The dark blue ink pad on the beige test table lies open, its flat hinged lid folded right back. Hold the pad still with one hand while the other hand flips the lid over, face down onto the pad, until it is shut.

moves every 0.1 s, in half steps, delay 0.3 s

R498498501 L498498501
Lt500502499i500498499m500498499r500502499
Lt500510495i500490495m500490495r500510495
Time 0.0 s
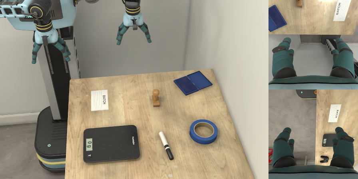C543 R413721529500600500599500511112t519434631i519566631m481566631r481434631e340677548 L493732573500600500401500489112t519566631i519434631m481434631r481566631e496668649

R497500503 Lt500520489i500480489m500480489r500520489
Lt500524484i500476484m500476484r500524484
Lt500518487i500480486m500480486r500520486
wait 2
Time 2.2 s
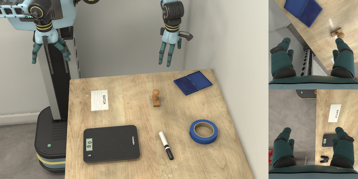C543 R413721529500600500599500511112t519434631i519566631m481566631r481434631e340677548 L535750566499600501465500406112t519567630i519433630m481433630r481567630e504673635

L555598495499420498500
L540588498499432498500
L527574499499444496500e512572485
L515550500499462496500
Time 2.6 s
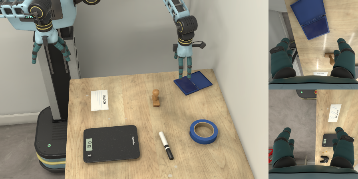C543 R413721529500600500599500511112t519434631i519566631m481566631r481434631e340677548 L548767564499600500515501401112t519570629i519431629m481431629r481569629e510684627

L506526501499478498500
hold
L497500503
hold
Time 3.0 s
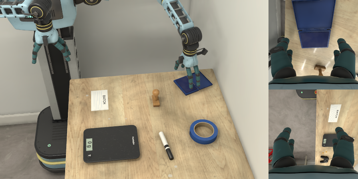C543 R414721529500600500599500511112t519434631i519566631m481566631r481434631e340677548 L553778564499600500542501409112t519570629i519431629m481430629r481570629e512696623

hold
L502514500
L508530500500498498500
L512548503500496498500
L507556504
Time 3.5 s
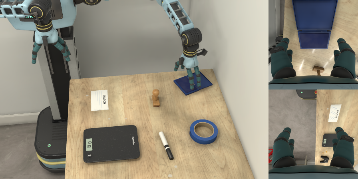C543 R413721529500600500599500511112t519434631i519566631m481566631r481434631e340677548 L553779564500600500546500411112t519570629i519431629m481430629r481570629e512698623

L500550502
L496538501
L494520500
hold
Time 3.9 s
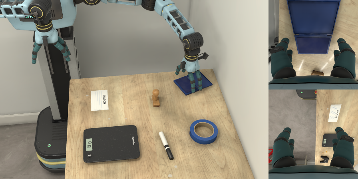C543 R414721529500600500599500511112t519434631i519566631m481566631r481434631e340677548 L555786563500600500547500412112t519570629i519430629m481430629r481570629e512714625

hold
hold
hold
hold
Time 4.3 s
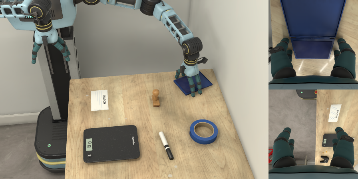C543 R413721529500600500599500511112t519434631i519566631m481566631r481434631e340677548 L555791563501600500547500412112t519570629i519430629m481430629r481570629e511718624

R505506505501506496500 L497496503t500488503i500511503m500511503r500489503
R514514512502514490500 L497490503
R522524518504522485500 L498490501t500491502
R527530523505528479500 Lt500494501i500507501m500507501r500493501
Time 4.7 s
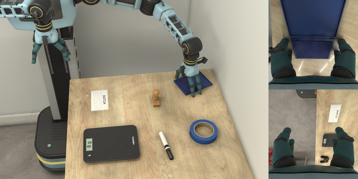C543 R413721529500600500599500511112t519434631i519566631m481566631r481434631e340677548 L555791563501600500547500412112t519570629i519430629m481430629r481570629e511718624

R534538529508534475500 Lt500499500i500502500m500502500r500499500
R541544533512540470500 Lt500493502i500511503m500511503r500490503
R546552537515546467500 Lt500486503i500521504m500521504r500480504
R552556538519550466500e485536488 L496494507t500481503i500529504m500529504r500472504
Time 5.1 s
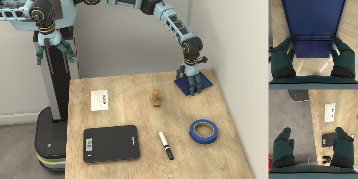C543 R418726531509600502600491498112t519434631i519566631m481566631r481434631e338679547 L555790563500600500547500412107t519561631i519438630m481438630r481561631e511717624

R554558541522550464500 L486490513
R554558541525550465500e492526492 L471484515e510396501
R552556538527546466500e492544490 L448484516500504500500e507358487
R549552535527542468500e495550488 L431484519500506502500e496360483
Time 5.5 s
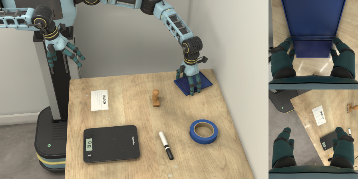C543 R427735537528596505592475470112t519434631i519566631m481566631r481434631e335685545 L555790563500600500547500412105t519560631i519439631m481439631r481560632e511717624

R547554533529540468500e501558490 L415486526500508502500
R551556534531542469500e504556493 L397486529500512502500
R554560539535542468500e505554495 L377490528500518502500
R558560540539542467500e511562497 L365492521500520502500
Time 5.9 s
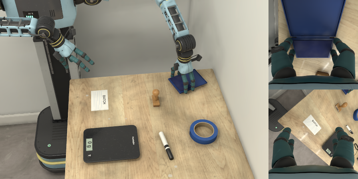C543 R436743543545589509577467446112t519434631i519566631m481566631r481434631e334691543 L549788565501600500545500411104t519560631i519439631m481439631r481560632e512698623

R558562540542540465500e516564500 L356496513501522502500
R558562538544540466500e515572504 L354498504501524502500
R557562535545536468500e523576508 L358500497501524502500
R557560535547534469500 L364502490500522502500
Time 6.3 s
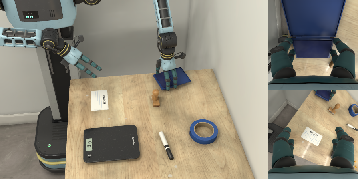C543 R446753548562577512555468423112t519434631i519566631m481566631r481434631e335700542 L530787568501600499537499407104t519560631i519439631m481439631r481560632e509681623

R553560534544530472500 L380506486500518502500
R548552531542526474500 L400506480500514502500
R543546527532518479500 L423508480
R535538523 L447510482
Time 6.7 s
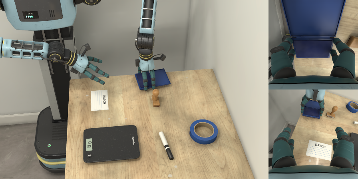C543 R457764555579559515529486405112t519434631i519566631m481566631r481434631e338712543 L504787568501600500523500403104t519560631i519439631m481439631r481560632e506675619

R527526517 L466508487
R514514512
L492500500
hold
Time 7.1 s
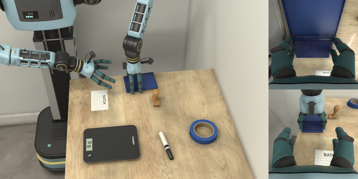C543 R464771559586548517519500402112t519434631i519566631m481566631r481434631e343724547 L492789565501600500518500402104t519560631i519439631m481439631r481560632e507677615

hold
R498500501 L498498501
hold
hold
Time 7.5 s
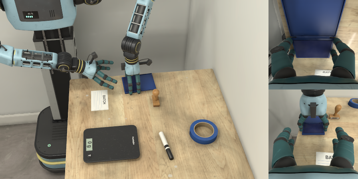C543 R466772560587547516519500402112t519434631i519566631m481566631r481434631e345726548 L491789564500600500518500402104t519560631i519439631m481439631r481560632e507679614

hold
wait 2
R495496505
L495496503
hold
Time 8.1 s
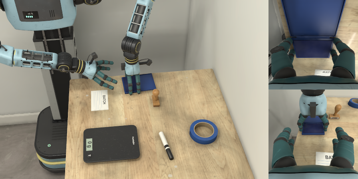C543 R466773560587547516519500402112t519434631i519566631m481566631r481434631e345726548 L491790564500600500518500402104t519560631i519439631m481439631r481560632e507679614

hold
R497498503
hold
Lr500475503
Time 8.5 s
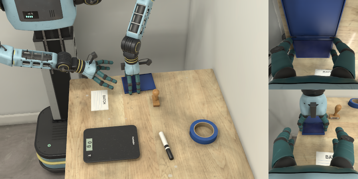C543 R466772560587547516519500402112t519434631i519566631m481566631r481434631e344726548 L490789564500600500518500402104t519560631i519439631m481439631r481560632e507679614

Lt500486503i500523504m500523504r500480503
Lt500495501i500508502m500508502r500492502
Lt500501500i500499500m500499500r500501500
Lt500503500i500497500m500497500r500503500
Lt500505500i500496500m500496500r500505500
R497498503 Lt500509498i500492498m500492498r500509497
Lt500506498i500495498m500495498r500506498
Lt500503499i500497499m500497499
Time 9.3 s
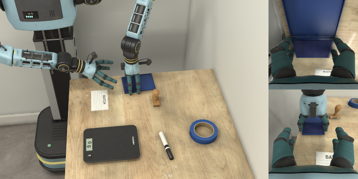C543 R466772560587547516519500402112t519434631i519566631m481566631r481434631e344726548 L490789564500600500518500402110t519562631i519436631m481436631r481562631e507679614

hold
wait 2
L501484504
L505468503
L525456508
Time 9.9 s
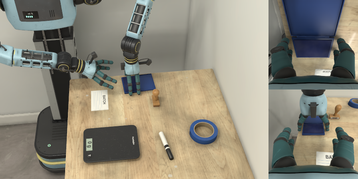C543 R466772560587547516519500402112t519434631i519566631m481566631r481434631e344726548 L490789564500600500518500402112t519569629i519430629m481430629r481569629e507679614

L543456511
L541468510
L523482506
hold
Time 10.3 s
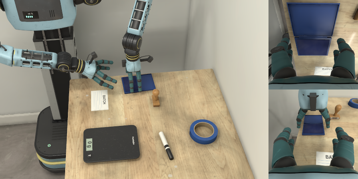C543 R466772560587547516519500402112t519434631i519566631m481566631r481434631e344726548 L493784565500600500518500402112t519569629i519430629m481430629r481569629e506675616

L500496502500500500500
hold
hold
hold
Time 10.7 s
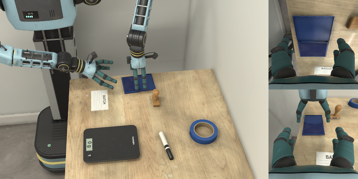C543 R466772560587547516519500402112t519434631i519566631m481566631r481434631e344726548 L497781565500600500518500402112t519569629i519430629m481430629r481569629e505672620

R503506505 L507498504t500489502i500512502m500512502r500490502
R511512507 L519498505t500488502i500513502m500513502r500488502
R520522509 L533498508t500488501
R526528511 L546498514t500488500i500512500m500512500r500488500
R530534512 L560498517t500489500i500511500m500511500r500489500
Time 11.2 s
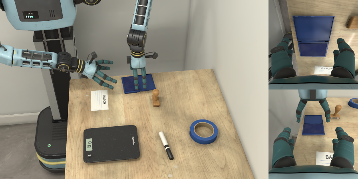C543 R466773560587547516519500402112t519434631i519566631m481566631r481434631e345726548 L497781566500600500518500402112t519567630i519433630m481433630r481567630e505672620

R534538513 L572498518t500489500i500511500m500511500r500489500
R534538511 L582502519t500496500i500504500m500504500r500491500
R535534509 L586508520t500496500i500504500m500504500r500496500
R531530508 L579516520i500504500m500504500r500496500
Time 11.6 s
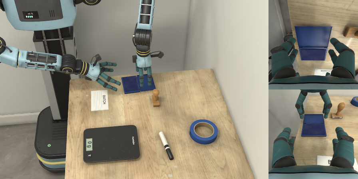C543 R470776561587547517519500402112t519434631i519566631m481566631r481434631e349730551 L503781567500600500518500402089t519552631i519446631m481446631r481554631e505672622

R529524507 L566524517t500494500i500510500m500510500r500492500
R521516505 L542530513t500499500i500503500m500503500r500498500
R515510506 L523532508t500493499i500511499m500511499r500489499
R507504504 L509522504t500502500i500498500m500498500r500502500
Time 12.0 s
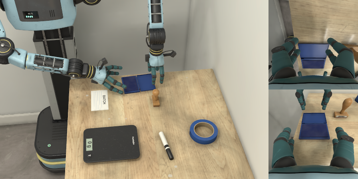C543 R477783563587547517519500402112t519434631i519566631m481566631r481434631e355736557 L519783570499600500518500402073t519544631i519454631m481454631r481545631e506675625

hold
R500500502
hold
hold
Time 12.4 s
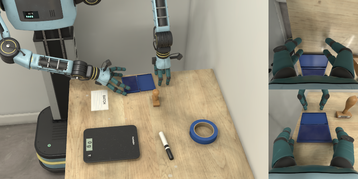C543 R481786563587547517519500402112t519434631i519566631m481566631r481434631e359738561 L525788571500600500518500402060t519539631i519463631m481462631r481537631e508680625

hold
Rt500488494i500511495m500499499r500501499
Rt500484492i500516492
Rm500498499r500502499
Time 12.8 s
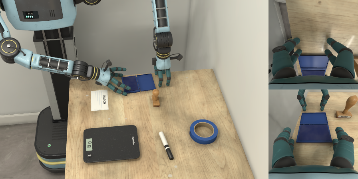C543 R481786563587547516519500402112t519434631i519566631m481566631r481434631e359739561 L525788571500600500518500402069t519543631i519458631m481458631r481542631e508680625

Rm500495500r500504500
Rm500494501r500506501
Rt500499499m500493501r500507501
Ri500501499m500492501r500507501
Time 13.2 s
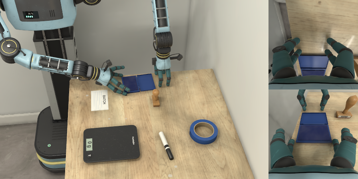C543 R481786563587547516519500402112t519420624i519579625m481565630r481436630e359739561 L525788571500600500518500402069t519543631i519458631m481458631r481542631e508680625

Rm500491501r500508500
Rr500510501
Rr500513502
Rr500517503
Rr500519503
hold
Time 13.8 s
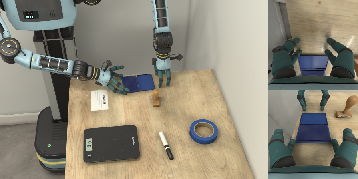C543 R481786563587547516519500402112t519418623i519582623m481561630r481439629e359739561 L525788571500600500518500402069t519543631i519458631m481458631r481542631e508680625

hold
L488502499500502500500
L478506496
L474508495500502500500
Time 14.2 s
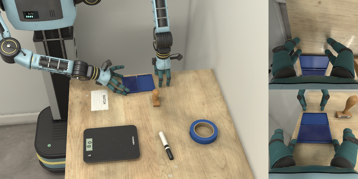C543 R481786563587547516519500402112t519418623i519582623m481564628r481443630e359739561 L525788571500600500518500402069t519543631i519458631m481458631r481542631e508680625

L474504497500502500500
L480500499
L485494500
L489486501
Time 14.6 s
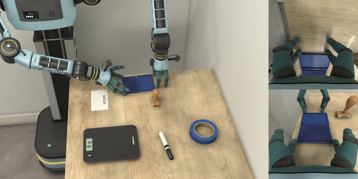C543 R481786563587547516519500402112t519418623i519582623m481565628r481443631e359739561 L523789571500600500517500402069t519543631i519458631m481458631r481542631e508681624

L492476500
L490466499
L485456500
L478448498
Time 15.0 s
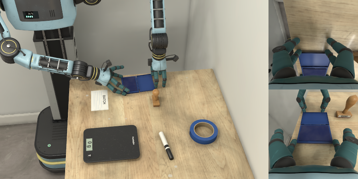C543 R480786563587547517519500402112t519418623i519582623m481565628r481443631e359739561 L520788570500600500517500401069t519543631i519458631m481458631r481542631e508680624

L469444498
L458444495m500499500
L448448493m500499499r500501499
L440456493
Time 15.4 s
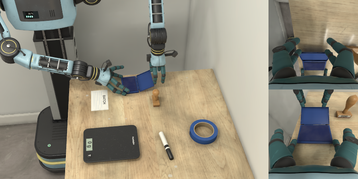C543 R480786563587547517519500402112t519418623i519582623m481565628r481444631e359738561 L519781570500600500516500401069t519543631i519458631m481457631r481542631e506675625

L434464491
L428476490500500502500e486478490
L428486490499500504500m500500501
L428496490498500508500
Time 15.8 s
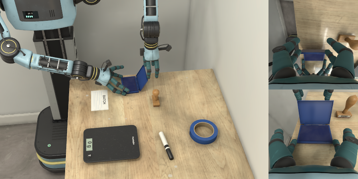C543 R480786563587547516519500402112t519418623i519582623m481565628r481444631e359738561 L510772569500600500517500401069t519543631i519458631m481457630r481543631e503668627

L432506491499500510500r500500501
L442522493
L454534494
L466546495
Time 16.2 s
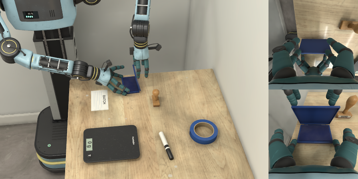C543 R481786563587547516519500402112t519418623i519582623m481565628r481444631e360739561 L499771567498600499517500401069t519543631i519458631m481456631r481543630e500665625

L476550498499500498500
L484548500500500494500
L487544501500500492500
L491534502
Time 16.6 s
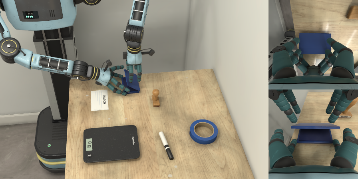C543 R481786563587547516518500402112t519418623i519582623m481565628r481444631e360739561 L491777565496600500517501401069t519543631i519458631m481457631r481543631e502668621

L496526501499500496500
L498518501
L497514503
Rr500500501
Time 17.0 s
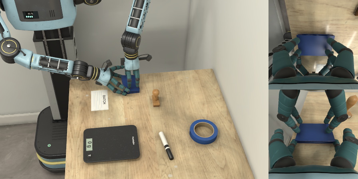C543 R481786563587547516518500402112t519418623i519582623m481565628r481444631e360739561 L490784565499600500517500401069t519543631i519458631m481457631r481543631e504672615

L500506502m500501500
Rr500501501 L500504502
Rr500505502
Rr500509502
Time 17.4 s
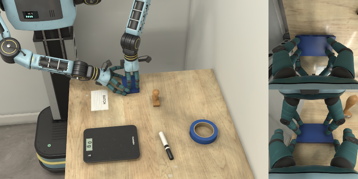C543 R481786563587547516518500402112t519418623i519582623m481565628r481443631e360739561 L490786565500600500517500401069t519543631i519458631m481457631r481543631e505673614

Rr500512502
Rm500495501r500506501 L500502502t500514500i500487500m500488500r500514500
Rm500499500r500499500 L500500500t500526498i500471497m500472498r500529497
Rm500502500r500497500 Lt500530495i500465493m500466494r500535493
Rr500497500 L500498500t500517496i500478494m500477494r500530490
R485494500 L500494502t500505498i500495498m500494497r500512495
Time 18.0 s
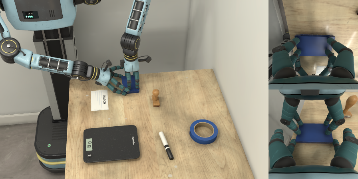C543 R481786563587547516518500402112t519418623i519582623m481564628r481442631e360739561 L490786565500600500517500401074t519546632i519455631m481455631r481545632e505674614

R466486497t500502501i500498501m500502500r500497500e473476468 L498490501t500498501i500503502m500503501r500497502
R440472491e450454444 L498488501i500504502m500505502r500492504
R414456488t500507504i500492504m500503501r500496500e424446433 L498484501i500503501r500492503
R400442487500502500500t500510506i500490506m500500502e400458439 L498486501
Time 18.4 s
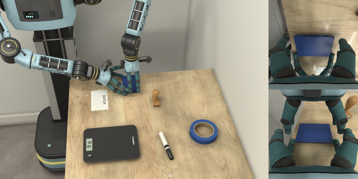C543 R481786563587547516519500402112t519418623i519582622m481566628r481438631e359738561 L490786565500600500517500401112t519573628i519425627m481425627r481579625e505674614

R394428487t500511506i500489506m500499502 L495492503
R404424490t500508504i500491504m500498502 L493498502
R417430493t500505502i500494502 L491502502
R443448496t500503501i500496502m500499501 L492502500
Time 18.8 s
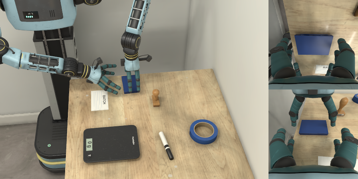C543 R469780561587547516518500402112t519424626i519576626m481569629r481434631e348730551 L490784565500600500517500401112t519571629i519430629m481429629r481571628e504672615

R469470500 L494502500
R487486501m500499500 L494502500
L494502500
L493506502
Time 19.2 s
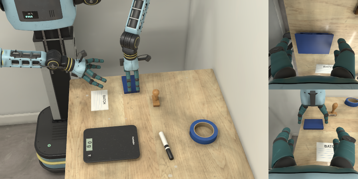C543 R454769559587547515517500401112t519433630i519567630m481567631r481433631e332727546 L489784565500600500517500401112t519570629i519430629m481430629r481570628e504672614

L495516503e502510486
L497522503
L498524501
L498518501
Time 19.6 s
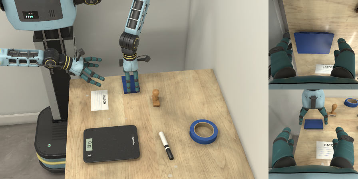C543 R453767559587547515517500401112t519433631i519566631m481566631r481433631e330726545 L488785564500600500517500401112t519570629i519430629m481430629r481570628e504673614

hold
hold
hold
L498498501t500492502i500504502m500507502r500497502
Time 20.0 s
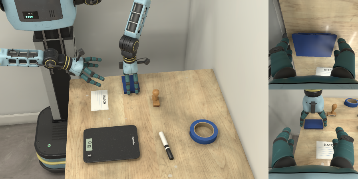C543 R453767559587547515517500402112t519433631i519566631m481566631r481433631e330726545 L488789565500600500517500401112t519570629i519430629m481430629r481570628e505675611

Lt500486502i500510502m500513502r500491502
Lt500489501i500510502r500490502
Lt500501500i500508501m500507501
Li500501501m500500501
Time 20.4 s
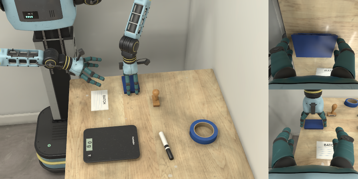C543 R453767559587547515517500402112t519433631i519566631m481566631r481433631e330726545 L488789565500600500517500401112t519566630i519432629m481433630r481569629e505676611

Lt500490502i500510503m500511503r500490503
Lt500482503i500521504m500522504r500479505
Lt500478502i500530503m500531503r500470504
Li500531504m500531503
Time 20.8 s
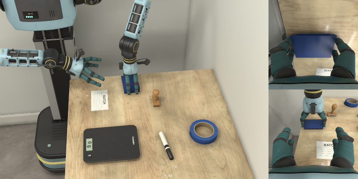C543 R453767559587547515517500402112t519433631i519566631m481566631r481433631e330726545 L488789565500600500517500401110t519564631i519437630m481438630r481563630e505676611

hold
Li500529504m500529503
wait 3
L501500502
L513498507
L530498514
L553498520500496500500
L573498523500492500500
